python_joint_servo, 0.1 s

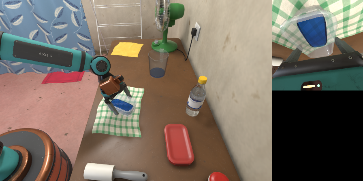R joints -22 11 108 -28 47 67, 760 201 44, 39 -21 -90, 47 88 -1, 110. Camera 865 -279 601, -5 72 -70, 100 2 -5
arm.servo_j([-0.385, 0.191, 1.889, -0.489, 0.818, 1.169])
arm.gripper.move(0.110)

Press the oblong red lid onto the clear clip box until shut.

arm.servo_j([-0.373, 0.186, 1.818, -0.468, 0.904, 1.165])
